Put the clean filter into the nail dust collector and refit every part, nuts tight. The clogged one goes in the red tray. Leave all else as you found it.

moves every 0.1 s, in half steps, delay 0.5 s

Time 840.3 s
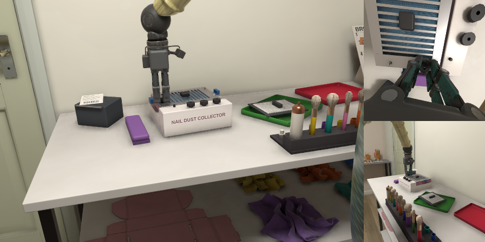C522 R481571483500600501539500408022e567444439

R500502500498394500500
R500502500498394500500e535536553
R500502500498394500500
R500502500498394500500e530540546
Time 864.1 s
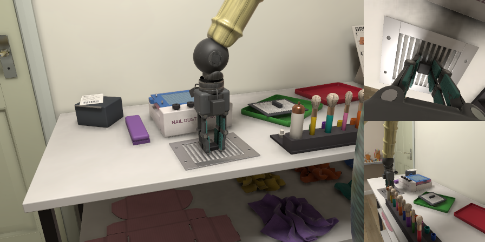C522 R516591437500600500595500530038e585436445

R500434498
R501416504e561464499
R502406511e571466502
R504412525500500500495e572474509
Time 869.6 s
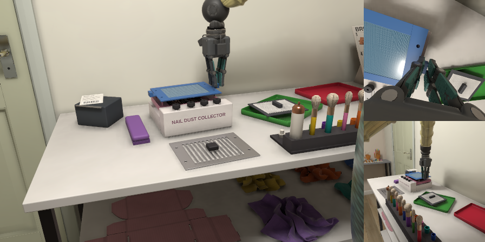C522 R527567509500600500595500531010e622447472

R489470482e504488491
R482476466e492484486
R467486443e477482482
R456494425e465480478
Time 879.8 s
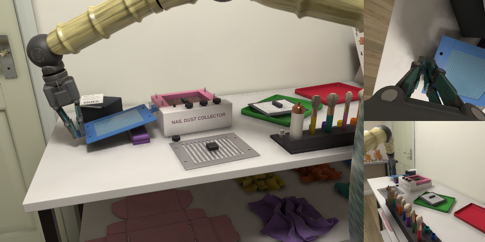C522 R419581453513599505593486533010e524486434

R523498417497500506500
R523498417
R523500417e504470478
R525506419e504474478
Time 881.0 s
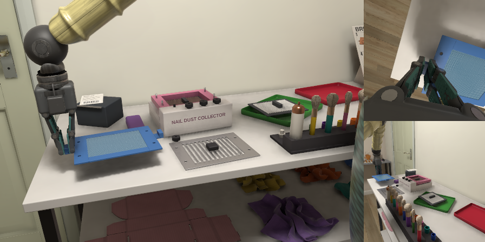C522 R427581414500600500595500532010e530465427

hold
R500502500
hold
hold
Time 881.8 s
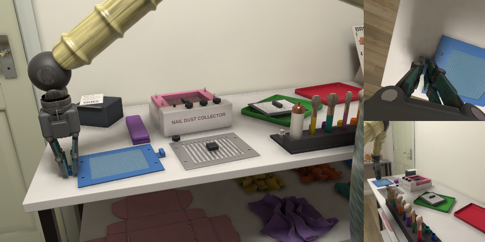C522 R427592414500600501595500532010e528471430

R500496500
R500486500
R500474500
R500456500
R500440500
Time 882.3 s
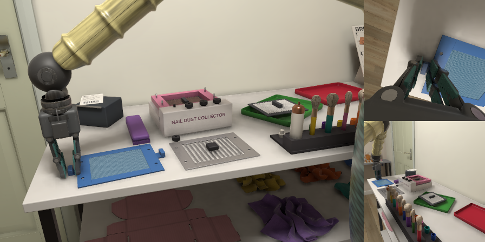C522 R427592414500600500595500532021e528472431

R500434498e520468502
R500434498e520470502
R500438502e520470500
R502438502e518470499
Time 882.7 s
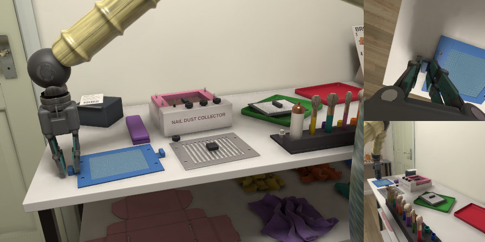C522 R427586414500600500595500532021e530469430

R509448504e521472506
R522462512500502500519
R544480528
R564492542
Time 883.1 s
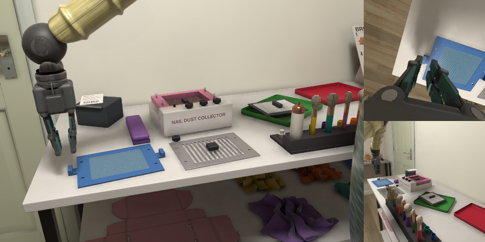C522 R427574414500600500595500532021e534461430

R578498551e561464545
R586500552e566466550
R588498554498502500500e569466547
R588498554e570468543
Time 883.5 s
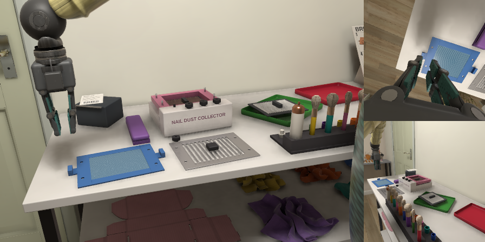C522 R433563417500600500595500531041e540454433

R588500554500502498500e568470541
R588500554e568472539
R588498554e571476537
R590500555e573478535
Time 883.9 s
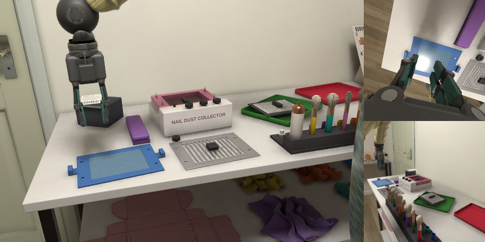C522 R448563427499600500595501531040e554446443

R588500554500502498500e574480531
R582500551e570484531
R568504543
R549512531
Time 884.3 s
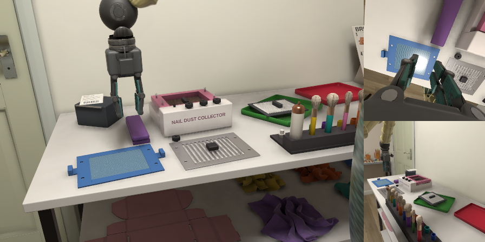C522 R468563439499600500595501530040e570440451

R529528517
R513536508
R502542502500502500500e484518509
R500542500e480520509
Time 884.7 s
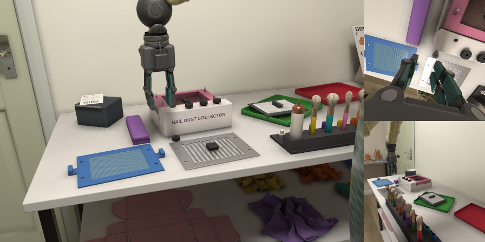C522 R487563450499600500596501529040e586436458

R500544500e479520506
R498542498
R500542498
R500540500
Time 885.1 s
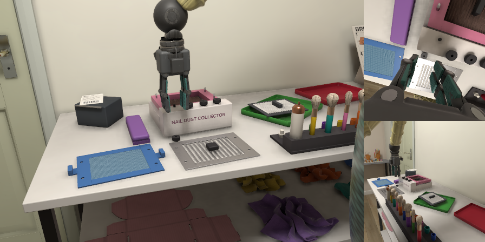C522 R492570454500600500596500529040e586438460

R500534500
R500528500
R500516498
hold
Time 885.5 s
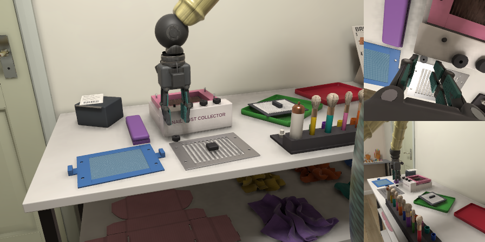C522 R492579454500600500596500529040e581442461

R500498500
Re503504507
hold
hold
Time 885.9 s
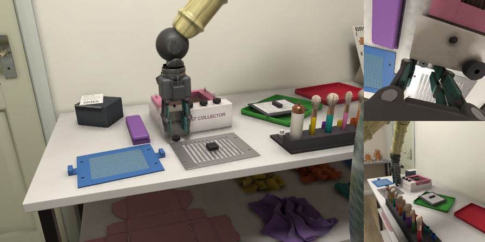C522 R492587454500600500596500529040e577445461

hold
hold
hold
R496508501500500500491
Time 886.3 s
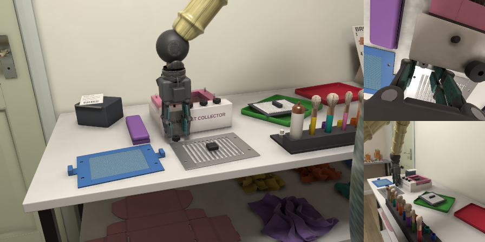C522 R492587454500600500596500528040e578445462

R494518501
R496522501
R498520500
R500512500
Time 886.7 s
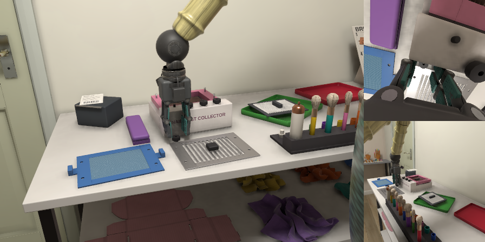C522 R492587454500600500596500528040e578445462

hold
hold
R500500500500500500488
hold
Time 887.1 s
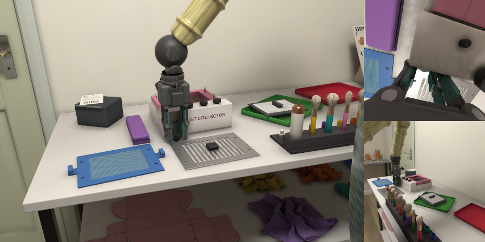C522 R491591454500600500596500528031e575447462

hold
hold
hold
hold
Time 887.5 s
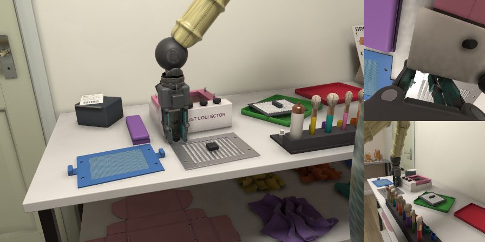C522 R491592454500600500596500528026e574448462

R501488496
R503478494
R503468494e517486497
R501460496e521484498
R498442500e529476495
R498426500e536468492
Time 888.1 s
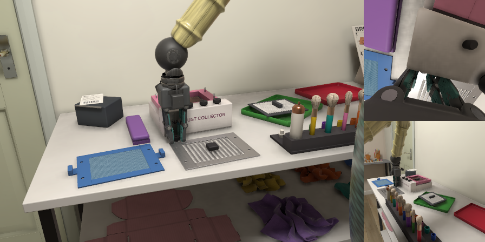C522 R491591454500600500596500528022e575447462

R500422500e538470493
R501430506e535474496
R502452523e528490505
R501474541e522504516
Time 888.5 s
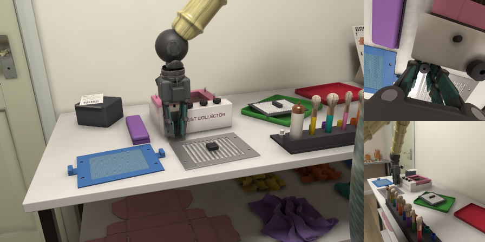C522 R492583453500600500596500528022e580442461

R503494551e517514521
R503504553e511516520
R502516535e501516516
R501524514e492514509
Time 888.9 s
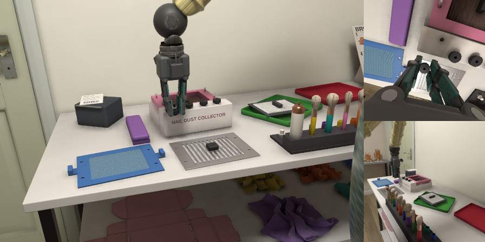C522 R492567455500600500596500529022e588437460

R501524504e489510504
R500516500e491506503
R500508500e494504501
Re498502500
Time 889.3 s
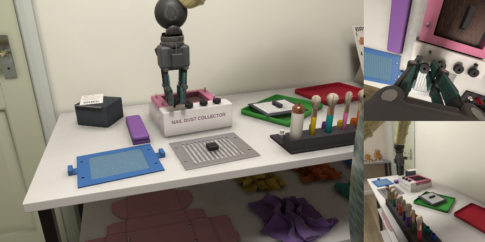C522 R492566465500600499596500528022e590440465

hold
hold
R500500498500500500511
hold
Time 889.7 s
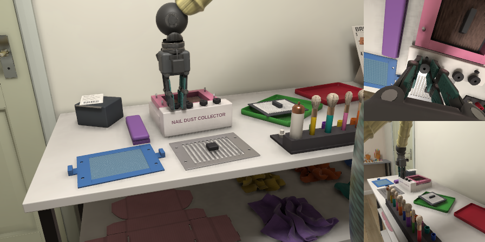C522 R492571466500600500596500529022e589442465

hold
hold
R500492500
R500482500
R503470507
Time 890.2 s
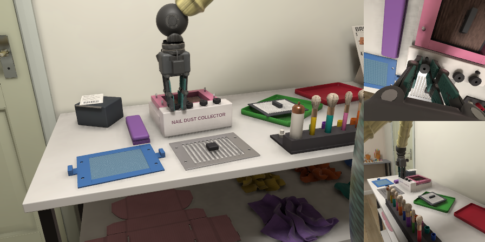C522 R493571466500600500596500529026e589442465

R509460516
R522464534500498498521e539494511
R537480553e549504523
R549494570e554510530
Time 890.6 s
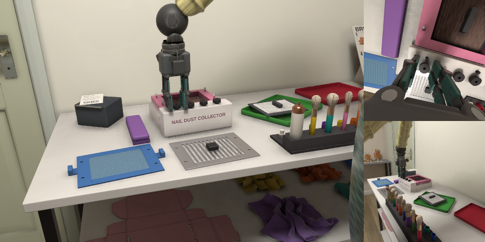C522 R493570466500600500596500529033e590441465

R553500579e558512531
R555500581e558514531
R556500583e558514529
R555500581502498500500e554516526
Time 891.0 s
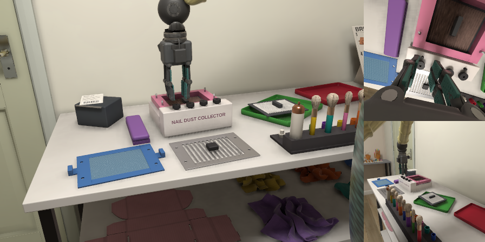C522 R496563472500600500596500529043e598440467

R549502576
R542508560
R527520541
R514530523
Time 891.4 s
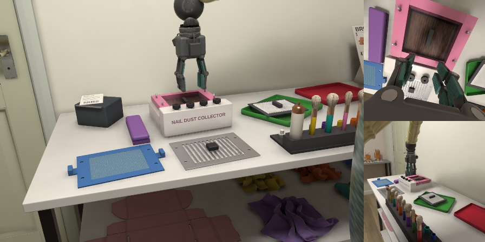C522 R508562489500600500596500529054e611443474

R506530509
R502518502e499512508
R500506498500500500500e501508506
hold
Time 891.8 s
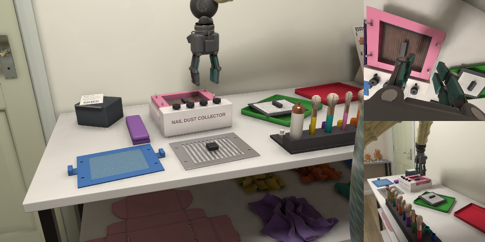C522 R518564504500600500595500530054e619446478

R498500498
hold
hold
hold
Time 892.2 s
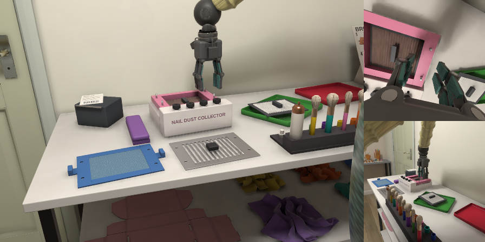C522 R520569506500600500595500530054e618449480

hold
hold
R498498500
hold
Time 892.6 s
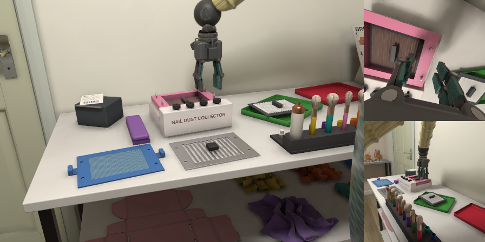C522 R519569506500600500595500530054e618449480

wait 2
R500510500500500500492
R498522500
R498528500
R500528500
R500524500
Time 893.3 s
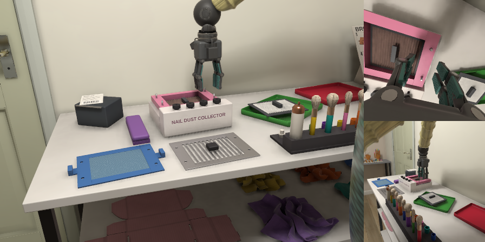C522 R519569506500600500595500530054e618449480

R500520500
R500512500
hold
hold
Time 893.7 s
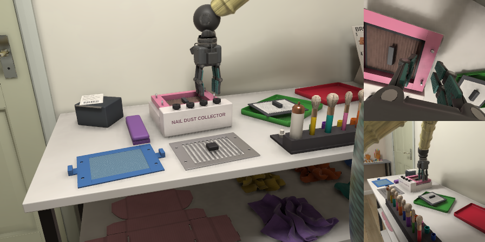C522 R519575506500600500595500530046e616451481

R500498498500500500478
hold
hold
R498500500
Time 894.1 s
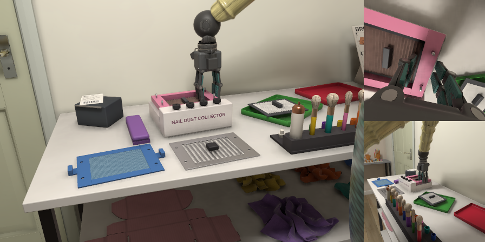C522 R519578506500600500595500530046e615452481

hold
R500500500500500500492
hold
hold
R500492500e506502501
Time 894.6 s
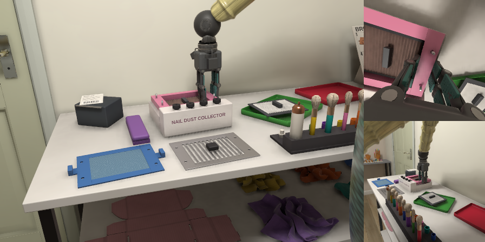C522 R519578506500600500595500530031e614452481

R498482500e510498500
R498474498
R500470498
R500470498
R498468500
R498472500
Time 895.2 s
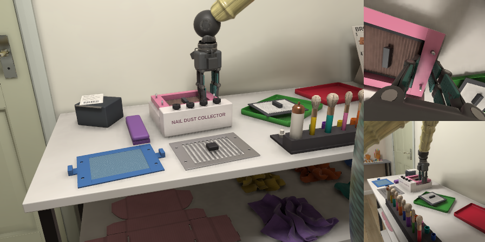C522 R519577507500600500595500530031e615452481

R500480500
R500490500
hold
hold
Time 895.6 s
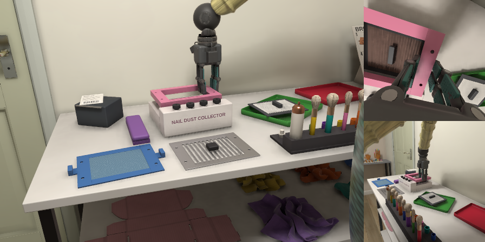C522 R519571506500600500595500530032e617449480

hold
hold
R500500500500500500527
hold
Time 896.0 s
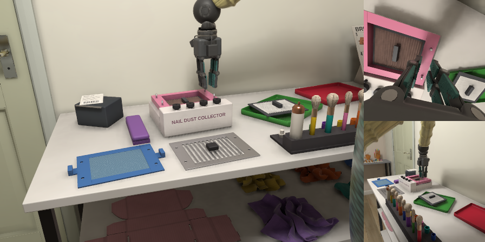C522 R519567507500600500595500530023e618448479

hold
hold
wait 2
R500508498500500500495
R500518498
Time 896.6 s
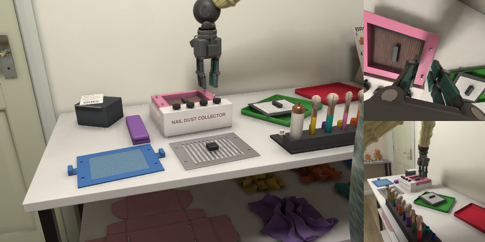C522 R519567507500600500595500530049e618448479

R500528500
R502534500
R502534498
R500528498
